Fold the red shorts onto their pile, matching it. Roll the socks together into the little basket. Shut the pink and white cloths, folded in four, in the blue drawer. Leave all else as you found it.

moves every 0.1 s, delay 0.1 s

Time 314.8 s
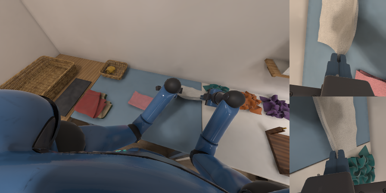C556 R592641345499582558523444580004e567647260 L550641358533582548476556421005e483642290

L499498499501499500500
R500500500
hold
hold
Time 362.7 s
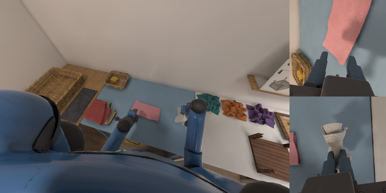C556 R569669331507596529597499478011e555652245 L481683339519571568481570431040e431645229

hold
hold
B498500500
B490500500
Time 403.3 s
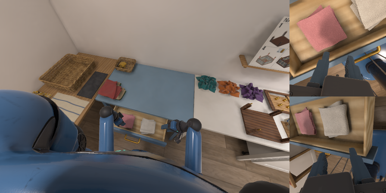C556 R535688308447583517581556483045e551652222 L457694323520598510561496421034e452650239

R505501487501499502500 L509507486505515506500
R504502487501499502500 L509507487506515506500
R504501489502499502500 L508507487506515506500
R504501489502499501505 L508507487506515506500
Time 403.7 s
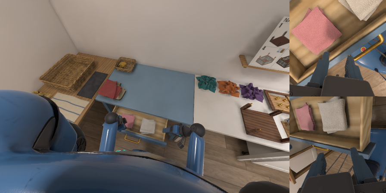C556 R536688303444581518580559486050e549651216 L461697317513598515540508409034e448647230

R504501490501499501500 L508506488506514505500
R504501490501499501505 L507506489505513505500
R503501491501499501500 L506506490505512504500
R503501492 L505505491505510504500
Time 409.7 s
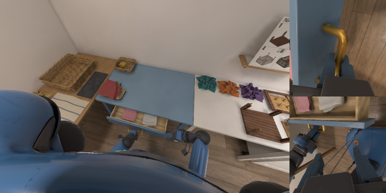C556 R539689296441578520578561489060e544649210 L479731317515584553477555420014e424644232

L508499527506500498500
L508499526506500499500
L507499525505500499500
L507499524505500499500
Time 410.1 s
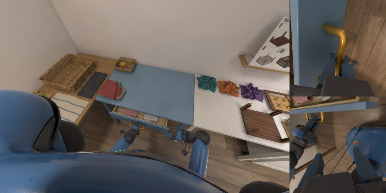C556 R539689296441578520578561489060e544649210 L482730328517578560478562425014e431647236

L507499523505500499500
L507499522504500499500
L507500522503500499500
L507500522503500499500
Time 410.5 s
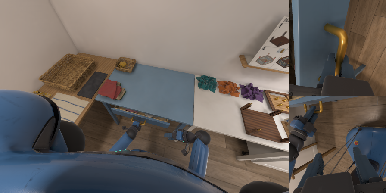C556 R539689296441578520578561489060e544649210 L485730338518574565480567429014e436649241

L506500520503500499500
L505500518
L505500515501500500500
L504500513
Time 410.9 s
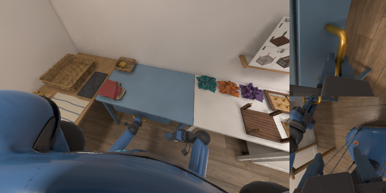C556 R539689296441578520578561489060e544649210 L488730347519571567480570431014e441651247

L503500510
L503500508
L502500506
L502500505
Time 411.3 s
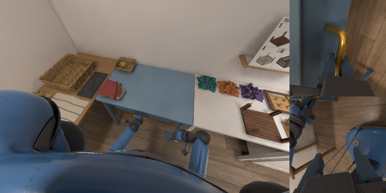C556 R539689296441578520578561489060e544649210 L489730352519571568480570432014e443652251

L502500505
L502500504
L501500503
hold
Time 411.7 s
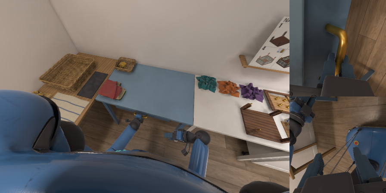C556 R539689296441578520578561489060e544649210 L490730354519571568480570432014e444652252

hold
L501500502500500500517
hold
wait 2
L500500500
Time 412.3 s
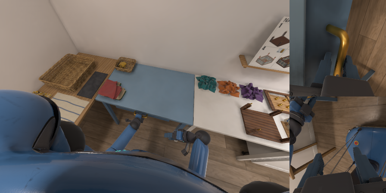C556 R539689296441578520578561489060e544649210 L490730354519571568480570432031e444652252

hold
hold
hold
hold
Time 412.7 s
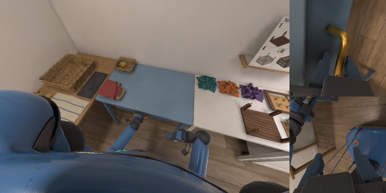C556 R539689296441578520578561489060e544649210 L490730354519571568480570432031e444652252

hold
L499496496
L498491491
L496487487
L495484484
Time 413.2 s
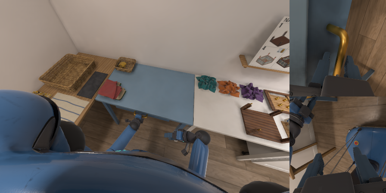C556 R539689296441578520578562489060e544649210 L489728352519571568480570432031e443652250

L495481482
R500499500500500500508 L495479481500500500516
R502498500500500499500 L491475479499500500500
R504497499501501497517 L487470476497500501532
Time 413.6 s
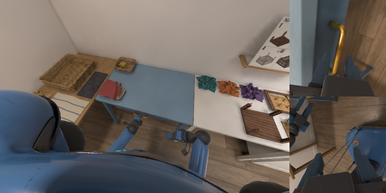C556 R539689296441578520578562489060e544649210 L487720345519571568480570432031e437649242

R506495498502501496500 L483466474494500502500
R507493497502502495508 L479463474492500502526
R509492497502502494500 L477463475491500502500
R509493498502502493509 L478465476490500502517
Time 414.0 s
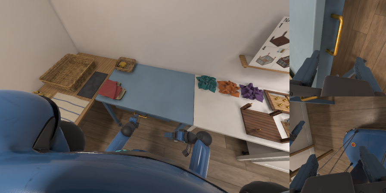C556 R542687295446581523581557489085e543649208 L480705334517577562479564426077e431644229

R508494498502502494500 L482471481492500502500
R506496498501501496500 L486478486494500502500
R503498500501501498500 L492488492
hold
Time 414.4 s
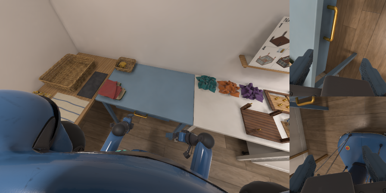C556 R545684294454585526586550488094e542648206 L471692325515584552477554419094e432641220

R500499500
hold
R500500500
hold
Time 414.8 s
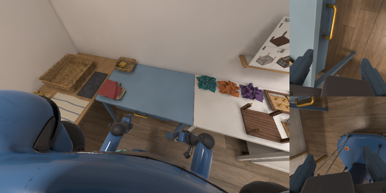C556 R545684294454585527586550488094e542648205 L471691324515585551477553419094e433640220

hold
hold
hold
hold
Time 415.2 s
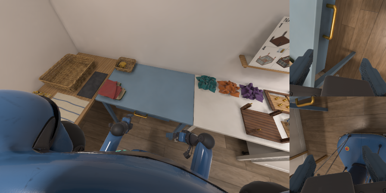C556 R545684294454585527586550488094e542648206 L471691324515585551477553419094e433640220

hold
hold
hold
hold
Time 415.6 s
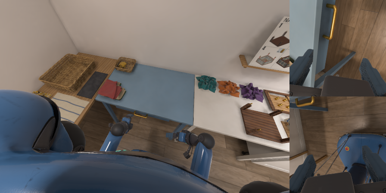C556 R545684294454585527586550488094e542648205 L471691324515585551477553419094e433640220

done
